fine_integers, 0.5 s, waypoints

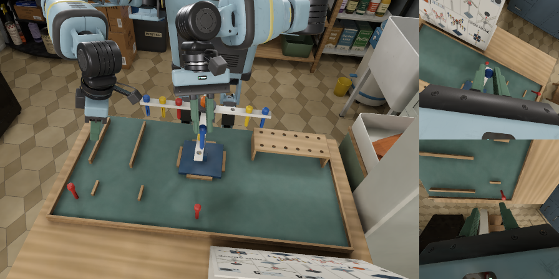R 580 -268 1082, 8 -25 -97, 95 30 0, 42. L 635 10 1187, 48 14 -86, 26 -96 0, 17. Base. Camera 1061 30 1630, -66 -1 -75, -8 99 7
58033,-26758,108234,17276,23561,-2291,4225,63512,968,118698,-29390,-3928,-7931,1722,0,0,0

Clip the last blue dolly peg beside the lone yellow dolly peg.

64395,-33084,99023,11698,26455,-1541,4225,63529,435,118123,-29403,-3928,-7956,941,0,-14,0
